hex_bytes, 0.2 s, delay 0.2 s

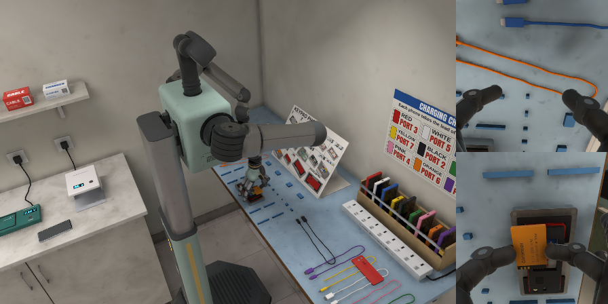R 17 1163 1275, -1 100 0, -89 -1 -46, 27, tips 0 -25 129, 23 79 145, 0 20 131, -23 78 145. L -23 1143 1586, 0 100 0, 91 0 42, 64, tips 0 42 140, 23 -103 129, 0 -39 141, -23 -103 129. Base. Camera 2066, -6 59 81, 99 10 0

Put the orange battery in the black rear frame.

7C982A8357FE7F0810E718008008008008008008008008008008008008008008008008008007E9800800800800800800800800800800800800800800800
